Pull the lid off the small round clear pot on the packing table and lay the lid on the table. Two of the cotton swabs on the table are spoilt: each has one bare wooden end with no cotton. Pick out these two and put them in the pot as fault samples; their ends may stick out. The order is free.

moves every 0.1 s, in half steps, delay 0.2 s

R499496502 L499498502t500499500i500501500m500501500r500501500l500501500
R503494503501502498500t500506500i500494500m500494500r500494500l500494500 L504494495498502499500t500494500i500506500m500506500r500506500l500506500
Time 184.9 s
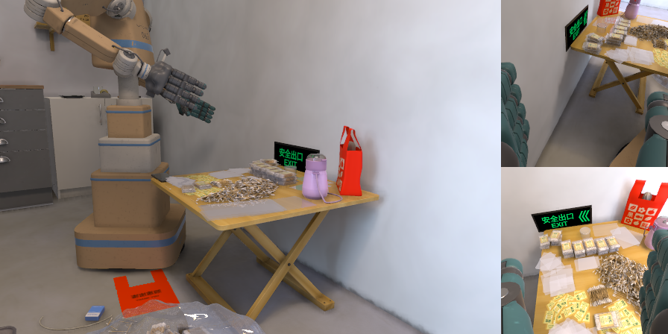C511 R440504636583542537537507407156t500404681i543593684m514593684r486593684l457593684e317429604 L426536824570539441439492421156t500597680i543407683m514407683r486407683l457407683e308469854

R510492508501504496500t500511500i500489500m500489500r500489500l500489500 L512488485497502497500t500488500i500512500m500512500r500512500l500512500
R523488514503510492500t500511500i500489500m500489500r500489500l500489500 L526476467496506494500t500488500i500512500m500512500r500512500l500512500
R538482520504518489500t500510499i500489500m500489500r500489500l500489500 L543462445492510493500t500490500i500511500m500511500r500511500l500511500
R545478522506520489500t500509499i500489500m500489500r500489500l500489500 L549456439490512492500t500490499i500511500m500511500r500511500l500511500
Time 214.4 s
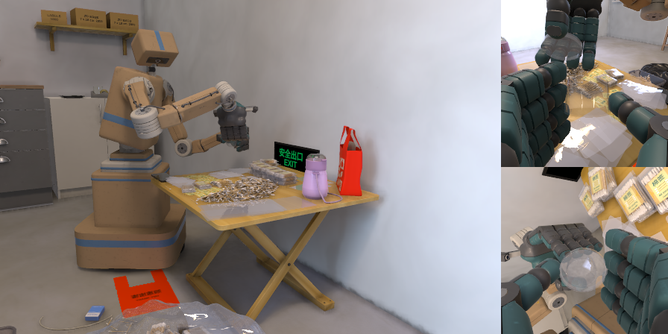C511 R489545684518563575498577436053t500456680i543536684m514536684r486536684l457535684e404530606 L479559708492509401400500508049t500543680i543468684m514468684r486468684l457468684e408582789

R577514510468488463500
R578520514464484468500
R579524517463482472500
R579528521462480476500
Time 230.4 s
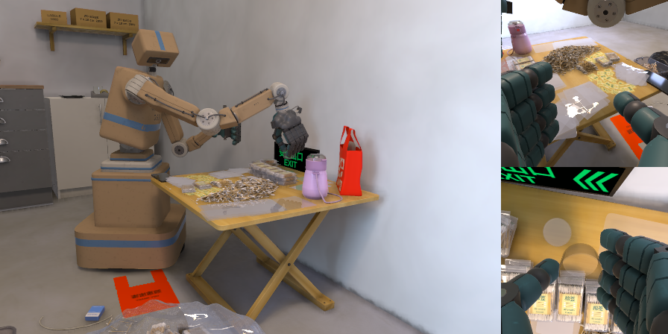C511 R548569681518597515566499425048t500455680i543529684m514529684r486529684l457529684e458530668 L467556740505521402400499494075t500552680i543451684m514451684r486451684l457451684e395586823

R502550513487498506500 L485494518502498501500
R495532509493498502500 L488494515502498501500
R494522506 L490494509
R495518502 L494496506
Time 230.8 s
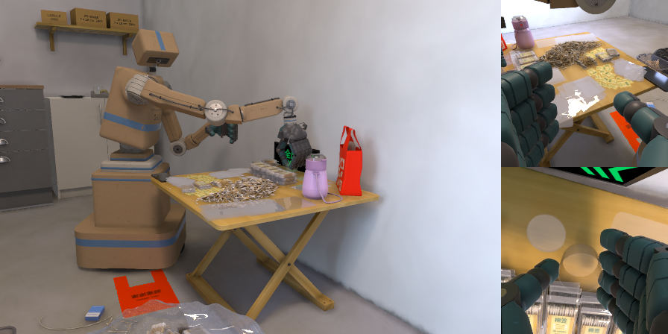C511 R550582683509599505569497428048t500455680i543529684m514529684r486529684l457529684e461524676 L465555744508523403400500492075t500552680i543451684m514451684r486451684l457451684e393585829

R495510502 L497498503500498500500
hold
hold
hold
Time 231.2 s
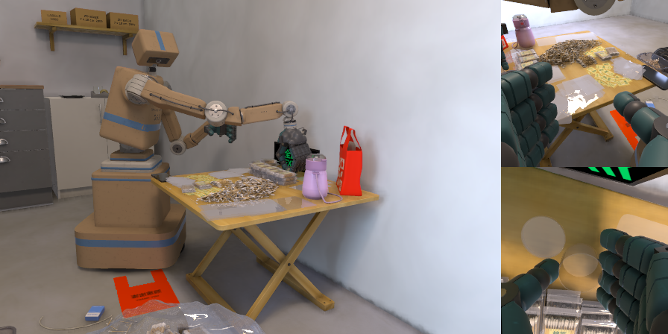C511 R550587683509600503570496428048t500455680i543529684m514529684r486529684l457529684e461525678 L463555746509524403400500491075t500552680i543451684m514451684r486451684l457451684e391584832

hold
hold
R494498500t500512498i500494499m500494499r500494499l500494499
R494500500t500502500i500499500m500499500r500499500l500499500
Rt500499500i500501500m500501500r500501500l500501500
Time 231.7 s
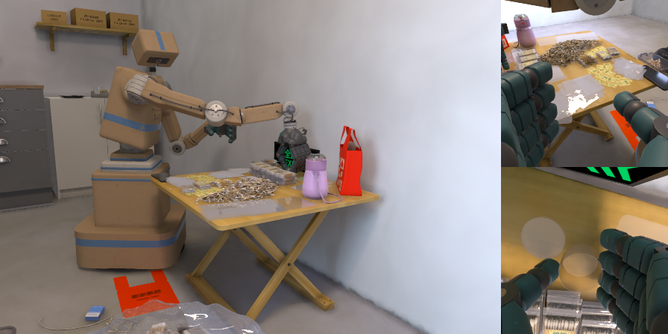C511 R550586683509600503570496428048t500455680i543529684m514529684r486529684l457529684e461525678 L463555746509523403400500491075t500552680i543451684m514451684r486451684l457451684e391584832

Rt500499500i500501500m500501500r500501500l500501500
Rt500499500i500502500m500502500r500502500l500502500
Rt500498500i500503500m500502500r500503500l500502500
Rt500492500i500510499m500510499r500510499l500510499
Rt500489500i500514499m500514499r500513499l500514499
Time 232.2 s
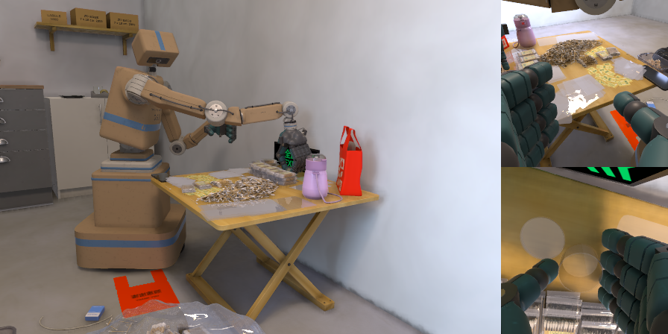C511 R550587683509600503570496428053t500453680i543532684m514532684r486532684l457532684e461525678 L463555746509523403400500491075t500552680i543451684m514451684r486451684l457451684e392584832

Rt500493501r500512500
Rt500498500
R492492499t500502500
R492478499503502497500t500504500i500501500m500501500r500501500l500501500
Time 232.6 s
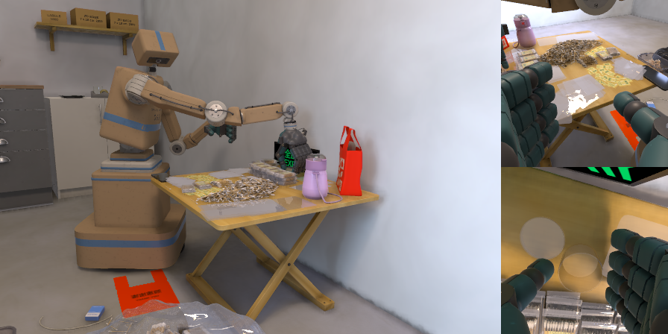C511 R550587683509600503570496428074t500445680i543545683m514545683r486545683l457545683e461525678 L463555746509523403400500491075t500552680i543451684m514451684r486451684l457451684e392584832

R493460495507502492500t500505500
R491438490514502486500
R486424486521502482500
R484430484526498475500t500502500
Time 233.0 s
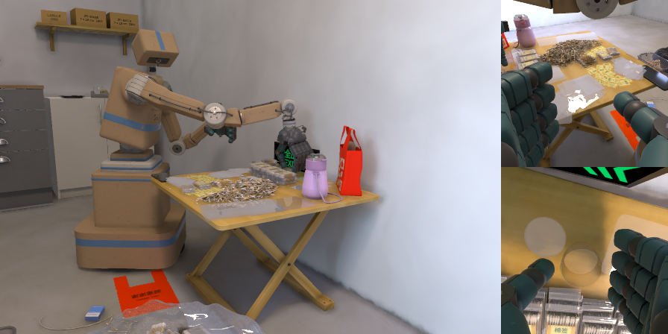C511 R550583683512599506569496428072t500447680i543546683m514546683r486546683l457546683e459529675 L463555746509523403400500491075t500552680i543451684m514451684r486451684l457451684e392584832

R483448481531494466500
R479464482532494458500
R473470486530494456500
R463472491529492453500
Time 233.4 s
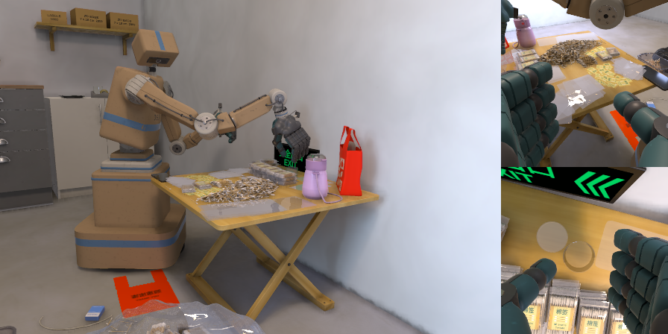C511 R548569680532592523569495428070t500450680i543546683m514546683r486546683l457546683e450540658 L463555746509523403400500491075t500552680i543451684m514451684r486451684l457451684e392584832

R454476492527494452500
R439480491529498453500
R426482489531500454500
R408488485530504456500
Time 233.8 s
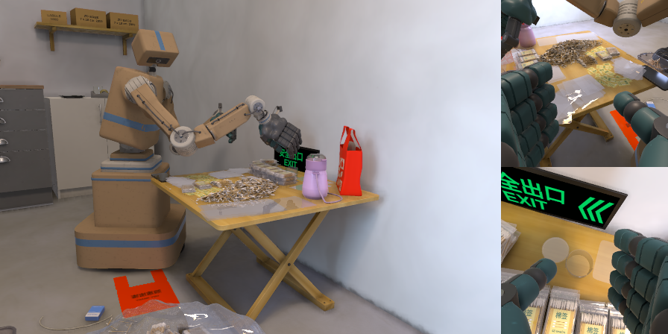C511 R541563678559569541568485428070t500450680i543546683m514546683r486546683l457546683e428553636 L463555746509523403400500491075t500552680i543451684m514451684r486451684l457451684e392584832

R394492482530508457500
R383494478530510462500
R378498472530512468500
R378500466528514474500
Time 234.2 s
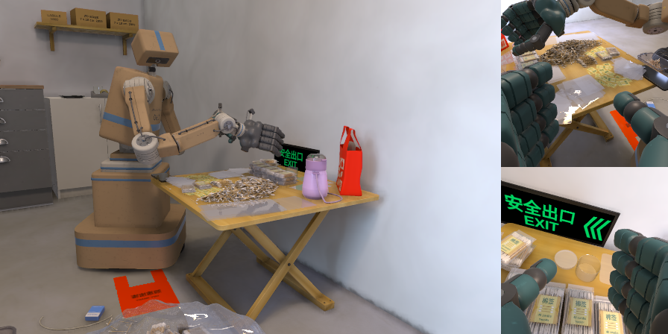C511 R522561675579536550559479422070t500450680i543546683m514546683r486546683l457546683e393556616 L463555746509523403400500491075t500552680i543451684m514451684r486451684l457451684e392584832

R379500464526516480500
R387498465524518485500
R401494467522520491500
R409492468520520492500
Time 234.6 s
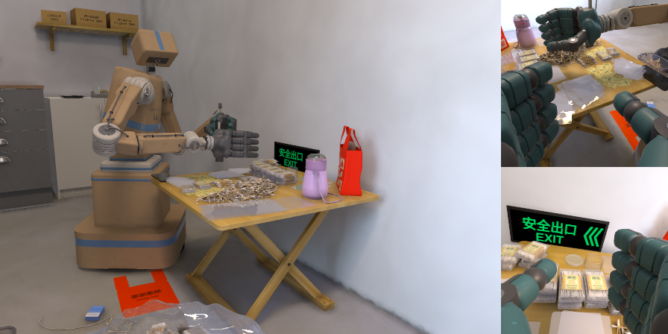C511 R495561667589509546546485413070t500450680i543546683m514546683r486546683l457546683e360545607 L463555746509523403400500491075t500552680i543451684m514451684r486451684l457451684e392584832

R406494459519522494500
R397496449522526497500
R393498441522532499500
R393500435521536501500
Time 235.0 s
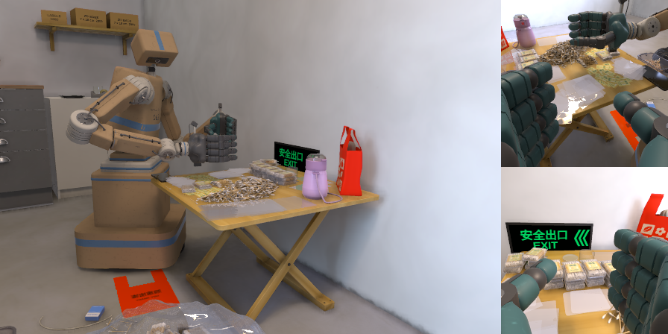C511 R474561659595499531531497405070t500450680i543546683m514546683r486546683l457546683e340533606 L463555746509523403400500491075t500552680i543451684m514451684r486451684l457451684e392584832

R397504432520538503500
R397508432520538505500
R397512432519540507500
R399518433520540509500
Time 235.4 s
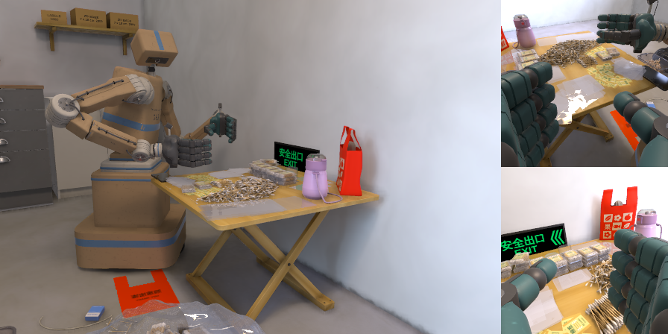C511 R450562645600497506506513401070t500450680i543546683m514546683r486546683l457546683e321520611 L463555746509523403400500491075t500552680i543451684m514451684r486451684l457451684e392584832

R399528437522540510500
R400538446525540513500
R408554461530536512500
R421564477532528511500
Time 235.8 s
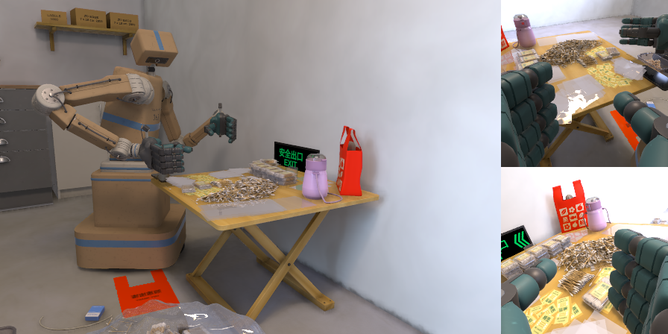C511 R428567631597506477476528407070t500450680i543546683m514546683r486546683l457546683e303512624 L463555746509523403400500491075t500552680i543451684m514451684r486451684l457451684e392584832

R443556488526520509500
R465538496519512507500
R483520500
hold
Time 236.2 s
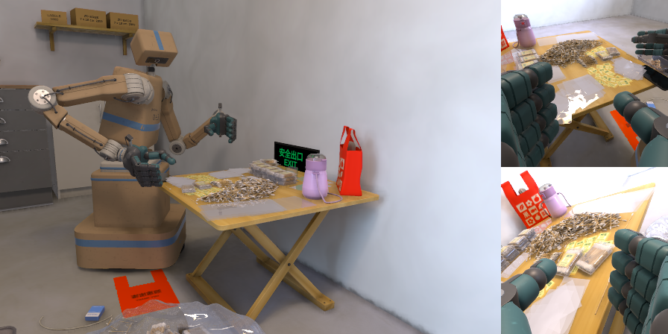C511 R411580625589521459454544423070t500450680i543546683m514546683r486546683l457546683e288513644 L463555746509524403400500491075t500552680i543451684m514451684r486451684l457451684e392584832

R497498501501500503500
hold
R499496502500500500500
hold
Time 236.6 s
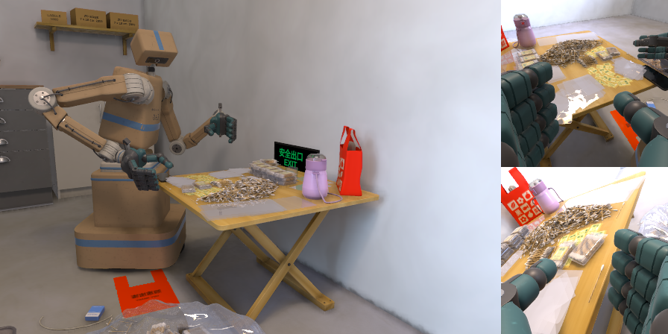C511 R409583625588524458452547426070t500450680i543546683m514546683r486546683l457546683e287514647 L463555746509524403400500491075t500552680i543451684m514451684r486451684l457451684e392584831

Rt500509500i500510500m500510500r500510500l500510500
R498498499t500511502
hold
Rt500510502
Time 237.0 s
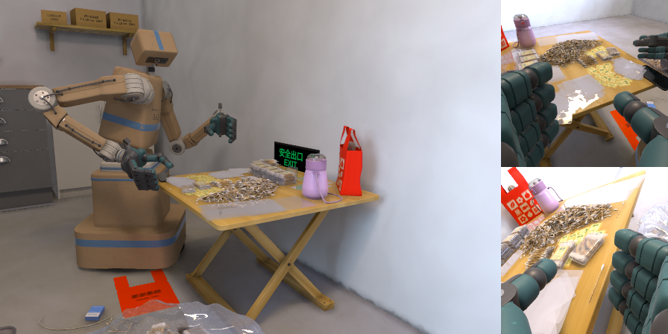C511 R409583625587525458452547426071t500451681i543548683m514548683r486548683l457548683e287514647 L463555746509524403400500491075t500552680i543451684m514451684r486451684l457451684e392584831

Rt500512501
Rt500513500
Rt500513499
Rt500514498
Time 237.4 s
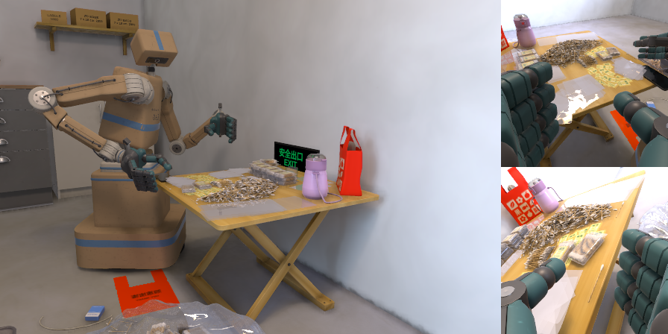C511 R409583625588525458452547426067t500463683i543555683m514555683r486555683l457555683e287514647 L463555746509524403400500491075t500552680i543451684m514451684r486451684l457451684e392584831

Rt500513498
Rt500512498
hold
hold
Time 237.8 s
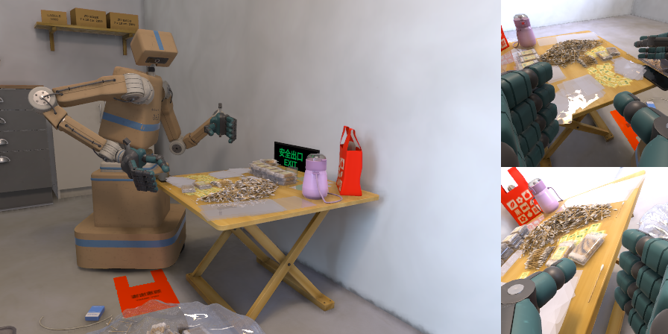C511 R409583625588524458452547426053t500477681i543556683m514556683r486556683l457556683e287514647 L463555746509524403400500491075t500552680i543451684m514451684r486451684l457451684e392584831

hold
R501508504t500502500
R504520508
R507534509
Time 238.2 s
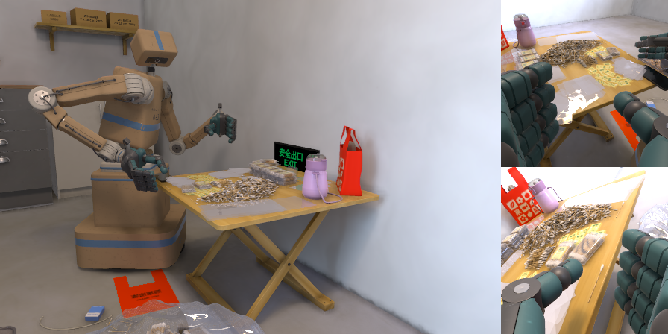C511 R409583625588525458452547426045t500484680i543556683m514556683r486556683l457556683e287514647 L463555746509524403400500491075t500552680i543451684m514451684r486451684l457451684e392584831

R509542510
R507536509
R504524508
R501518504
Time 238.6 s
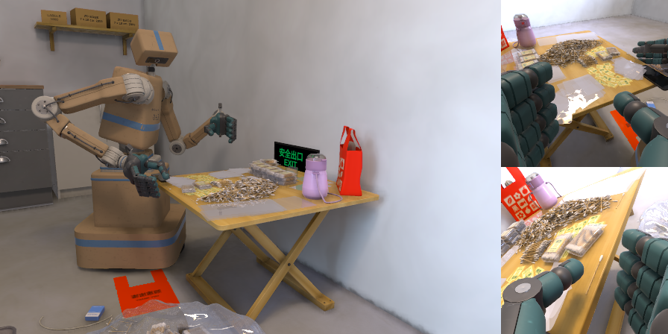C511 R411591627587524458452547426044t500485680i543556683m514556683r486556683l457556683e286525656 L463555746509524403400500491075t500552680i543451684m514451684r486451684l457451684e392584831

R501514503
hold
hold
hold
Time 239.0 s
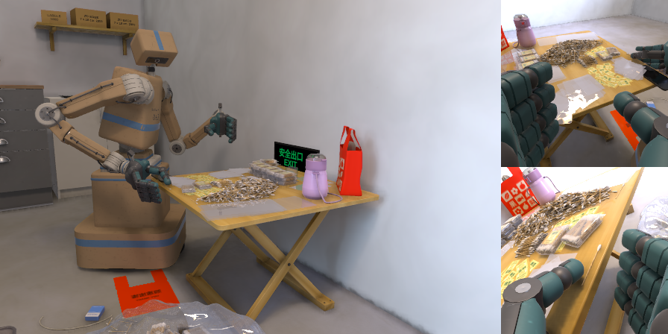C511 R412596628588524458452547426044t500485680i543556683m514556683r486556683l457556683e287531660 L463555746509524403400500491075t500552680i543451684m514451684r486451684l457451684e392584831

R497498501498500499500
R497500501
hold
R500500500
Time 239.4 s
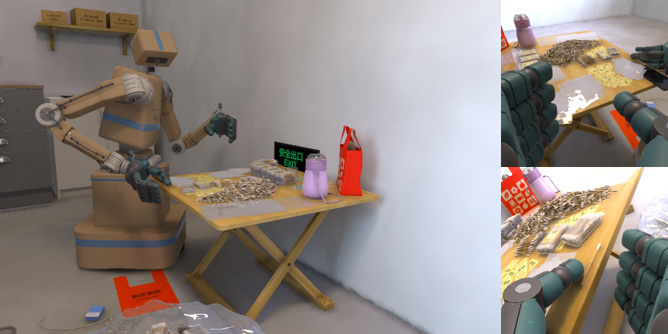C511 R412596628588524458452547426044t500485680i543556683m514556683r486556683l457556683e287531660 L463555746509524403400500491075t500552680i543451684m514451684r486451684l457451684e392584831

hold
R497500501
R497500501
R497502501
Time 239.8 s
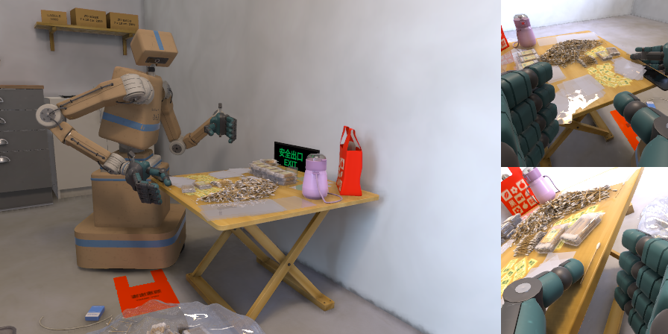C511 R412597628588524458452547426044t500485680i543556683m514556683r486556683l457556683e287532661 L463555746509524403400500491075t500552680i543451684m514451684r486451684l457451684e392584831

R497496501
Rt500501500
hold
Rt500502500
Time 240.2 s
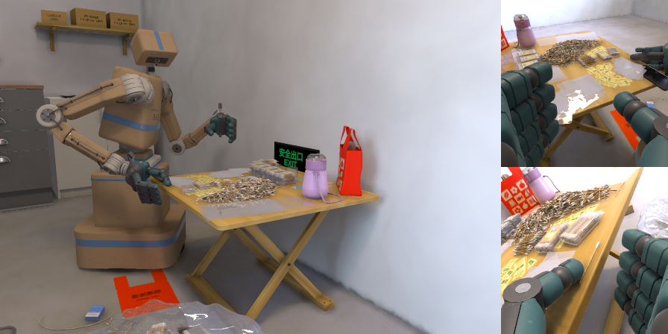C511 R412597628588524458452547426044t500485680i543556683m514556683r486556683l457556683e287532661 L463555746509524403400500491075t500552680i543451684m514451684r486451684l457451684e392584831

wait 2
R496498499t500502499
R495498496t500501499
R493498495
R494498494
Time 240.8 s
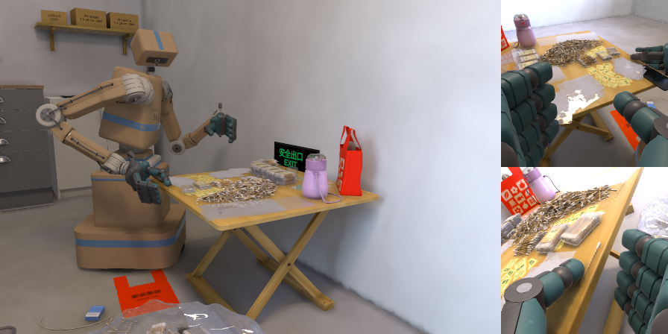C511 R412597628588524458452547426044t500486681i543556683m514556683r486556683l457556683e287531661 L463555746509524403400500491075t500552680i543451684m514451684r486451684l457451684e392584831

R494498494t500500499
R496498494
Rt500500499
hold
